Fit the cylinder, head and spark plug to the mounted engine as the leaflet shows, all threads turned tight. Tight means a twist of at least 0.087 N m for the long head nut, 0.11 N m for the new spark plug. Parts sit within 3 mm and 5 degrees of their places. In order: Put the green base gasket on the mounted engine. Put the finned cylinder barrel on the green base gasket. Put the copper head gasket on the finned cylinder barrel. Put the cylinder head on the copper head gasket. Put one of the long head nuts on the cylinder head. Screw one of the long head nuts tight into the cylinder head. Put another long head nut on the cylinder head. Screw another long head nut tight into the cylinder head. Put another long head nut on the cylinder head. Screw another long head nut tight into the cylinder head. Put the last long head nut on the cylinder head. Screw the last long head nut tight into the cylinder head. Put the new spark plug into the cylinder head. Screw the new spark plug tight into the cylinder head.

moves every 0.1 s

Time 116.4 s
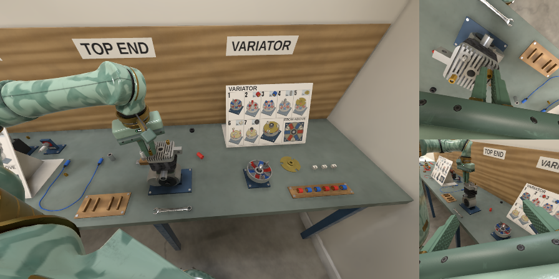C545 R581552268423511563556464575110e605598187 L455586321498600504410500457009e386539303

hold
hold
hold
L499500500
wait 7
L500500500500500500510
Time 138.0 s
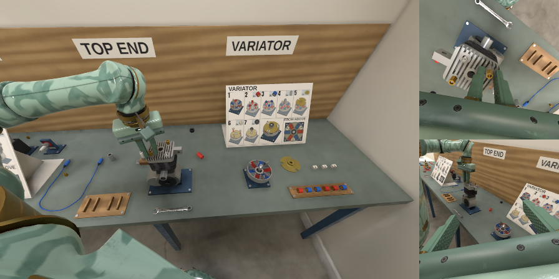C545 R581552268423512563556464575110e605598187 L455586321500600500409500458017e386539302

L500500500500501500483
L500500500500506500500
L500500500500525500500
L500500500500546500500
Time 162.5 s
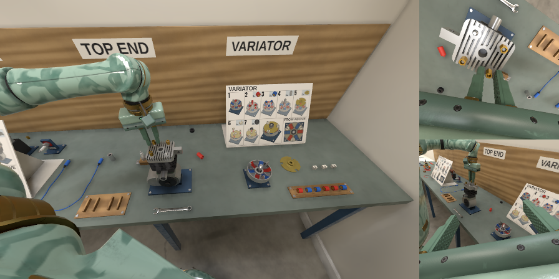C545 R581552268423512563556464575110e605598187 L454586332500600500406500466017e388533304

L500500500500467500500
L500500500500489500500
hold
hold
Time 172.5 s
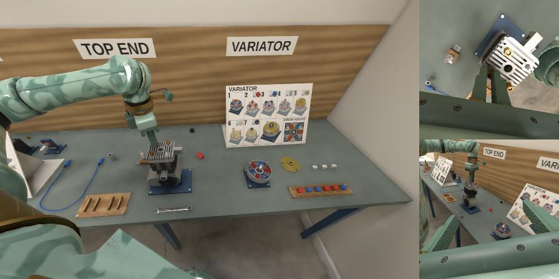C545 R581552268423512563556464575110e605598188 L454587333500600500549500413009e388539305

L501500500500533500500
L501500500500512500500
hold
hold
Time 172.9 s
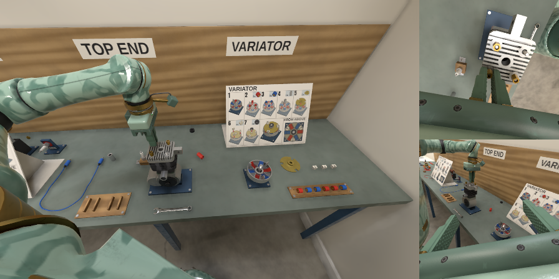C545 R581552268423512563556464575110e605598187 L454587333500600500510500400009e388540305

L501500500500498500510
L501500500500493499508
L501500500500474499500
L501500500500453500500
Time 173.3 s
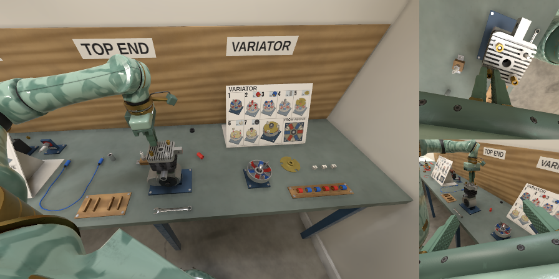C545 R581552268423512563556464575110e605598187 L454587333500600500519500402009e388539305

L501500500500444500500
L500499500501442500500
L499499499501442500500
L500500499500443500500
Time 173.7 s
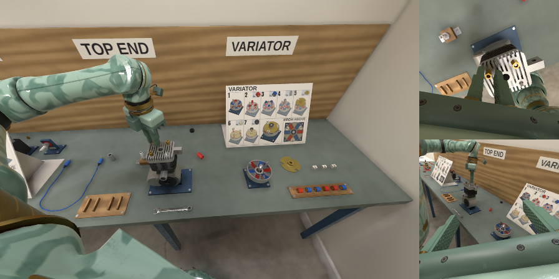C545 R581552268423512563556464575110e605598187 L454587333500600500591500458017e388539304

L500500500500443500500
L500499500500443500500
L500499499500443500500e499494500
L500499500501443500500
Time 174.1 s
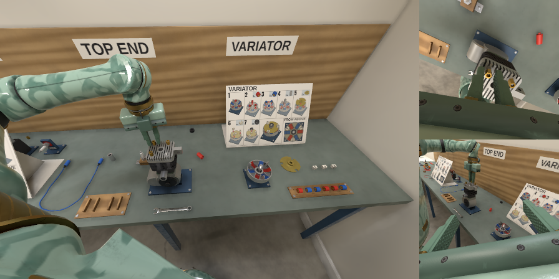C545 R581552268423512563556464575110e605598187 L454586332500600500591500542017e388537305

L500500500501443500500
L500500500500443500500
L499499500500443500500
L499500499500443500500
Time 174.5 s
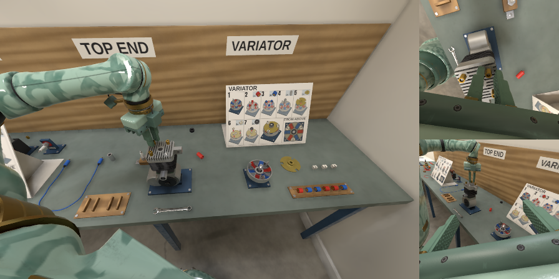C545 R581552268423512563556464575110e605598188 L454586333500600500537500593017e388535304

L500500499501443499500
L500499500501443500500
L500499500500443500500
L500500500500443499500
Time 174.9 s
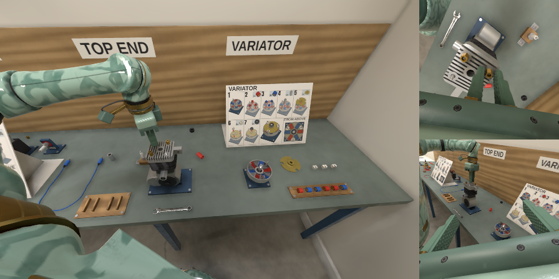C545 R581552268423512563556464575110e605598188 L454586333500600500443500583017e388535304

L500500499500443499500e498494499
L500499499500443500500
L500499500500443500500
L500500500500443500500
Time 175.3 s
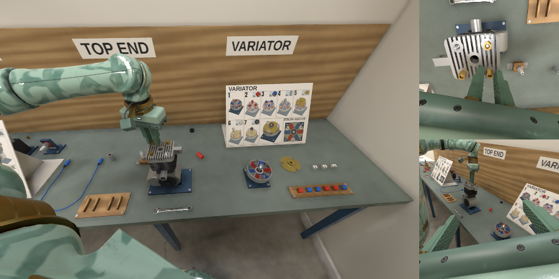C545 R581552268423511563556464575110e605598188 L454586332500600500401500510017e388533304

L499500500501443500500
L499499500501446500500
L500499499500466499500
hold
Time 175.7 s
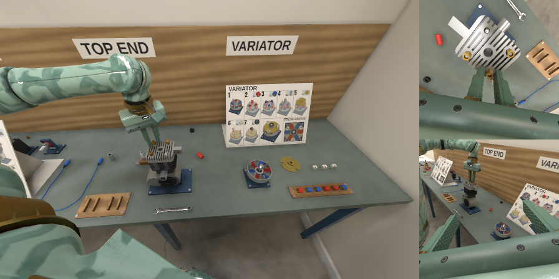C545 R581552268423511563556464575110e605598188 L454586332500600500419500442017e388532304

L500500500500499500500
hold
L500500500500499500500
L500500499500493500500
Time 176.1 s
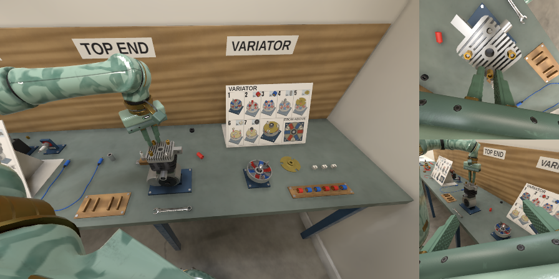C545 R581552268423512563556464575110e605598188 L454586333500600500421500439017e388532304

L499500499500488500500
L500499500501491500500
L500499500
L500499500500500500500
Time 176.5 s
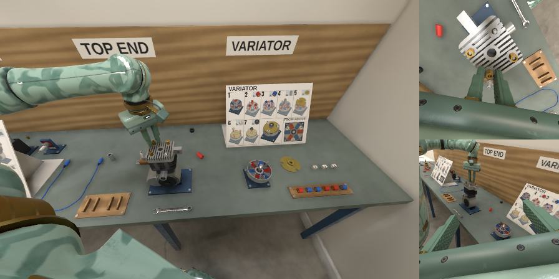C545 R581552268423512563556464575110e605598188 L454586332500600500428500431017e388532304

hold
L500500500500500500483
L500500499500501500500
L500500500500505500500
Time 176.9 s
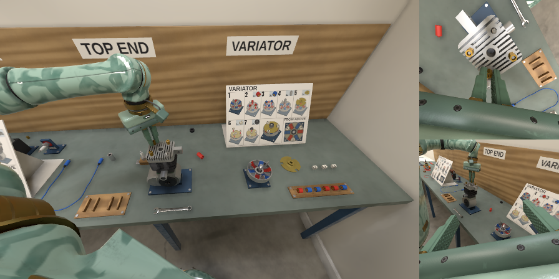C545 R581552268423512563556464575110e605598188 L454586332500600500426500432009e388532304

L501500500500523500500
L501500500500543500500
L501500500500553500500
L501500500499555500500
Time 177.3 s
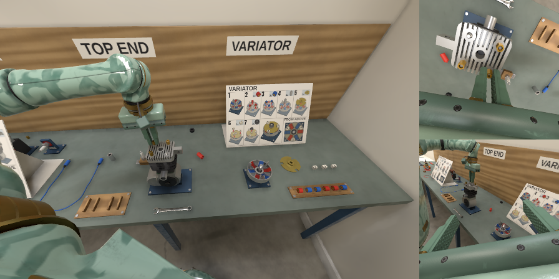C545 R581552268423512563556464575110e605598188 L454586332500600500401500490009e388533304

L501500500499555500500
L501500500500554500500e499500500
L501500500500554500500
L501500500500554500500
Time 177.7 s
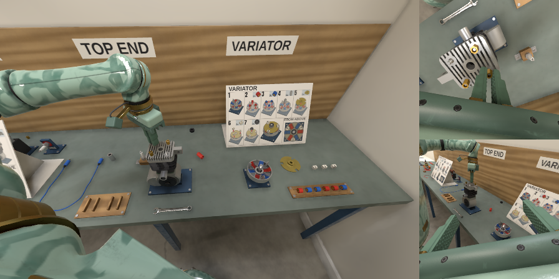C545 R581552268423512563556464575110e605598188 L454586332500600500425500566009e388534304

L501500500500555500500
L501500500500555501500
L501500500500554501500
L501500500500554500500
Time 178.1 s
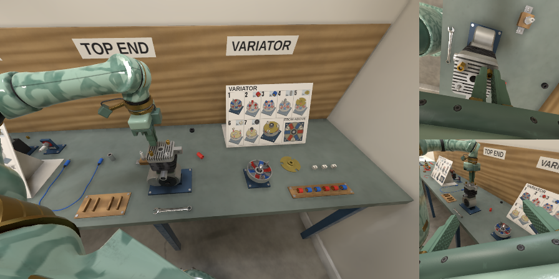C545 R581552268423512563556464575110e605598188 L454586332500600500487500599009e388535304

L501500500500554500500
L501500500500554500500e500499500
L501500500499555500500
L501500500499555500500
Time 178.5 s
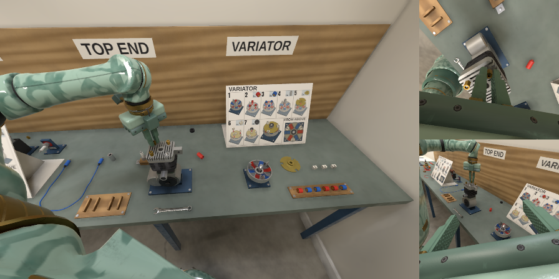C545 R581552268423512563556464575110e605598188 L454587333500600500572500570009e388536304

L501500500500554500500
L501500500500554500500
L501500500500554500500
L501500500500554500500
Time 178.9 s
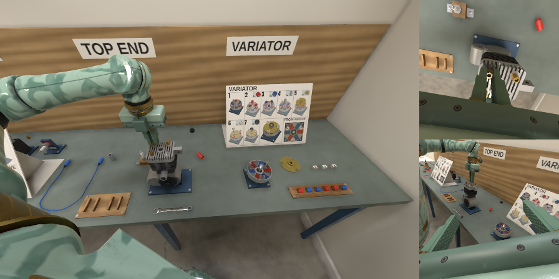C545 R581552268423512563556464575110e605598188 L454587332500600500600500496009e388538305

L501500500500554500500
L501500500500554500500
L501500500499555500500
L501500500499555500500e501499501
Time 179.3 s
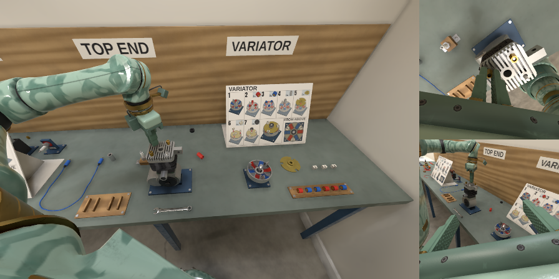C545 R581552268423512563556464575110e605598187 L454587332500600500564500423009e388539305

L501500500500554500500
L502500500500550500500
L502500500500531500500
L502500500500511499500
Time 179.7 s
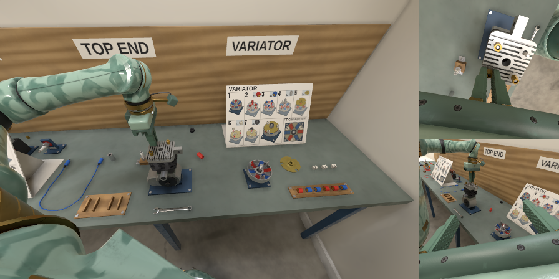C545 R581552268423512563556464575110e605598188 L454587332499600500513500401009e389539305

hold
hold
L500500500500500500500
hold
hold
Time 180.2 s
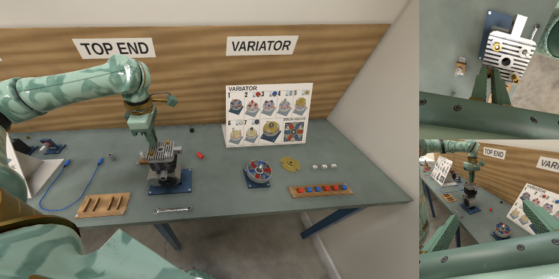C545 R581552268423512563556464575110e605598188 L454587332500600500511500401009e388539304

hold
L500500500500500500500
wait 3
L500500500500500500510
L501500500500499500508
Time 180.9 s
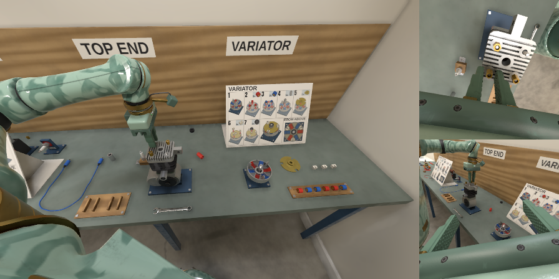C545 R581552268423512563556464575110e605598188 L453587332500600500511500401020e388539304

L501500500500493500500
L501500500500474499500
L500500500500454499500
L499499499500445500500
